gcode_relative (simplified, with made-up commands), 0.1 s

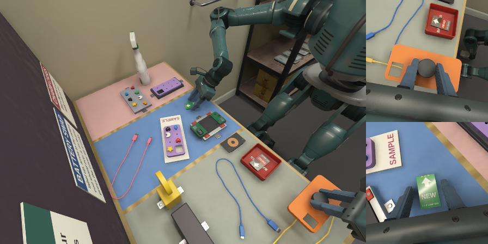R 510 -297 20, 56 -22 -80, -38 -92 -1, 53. L 494 241 117, 5 -56 -83, -100 -9 0, 32. Base. Camera 814 172 584, -29 -55 -78, -84 54 -7

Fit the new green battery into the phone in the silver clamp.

T2 G91 G1 X0.0 Y0.0 Z0.0 A0.0 B0.0 C0.0 S0.0
